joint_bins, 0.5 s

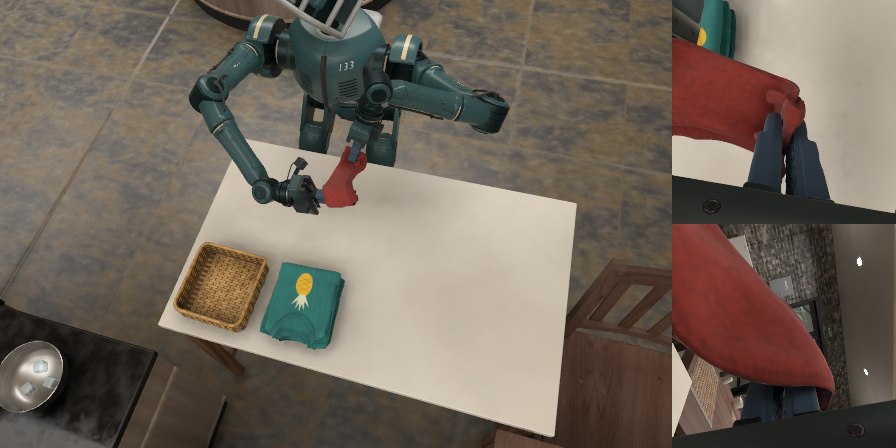R joints 111 7 -126 72 -109 -51 -43, 533 163 327, 1 98 21, -1 -21 98, 4. L joints 113 52 -72 118 -73 95 -24, 391 155 307, 32 -23 -92, -94 5 -34, 5. Torso joints 309. Base. Camera 1118 411 1407, -42 -20 -88, -28 96 -8

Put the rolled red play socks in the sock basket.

128 128 128 128 128 128 130 4 117 126 122 122 114 120 119 8 128 128 128 128
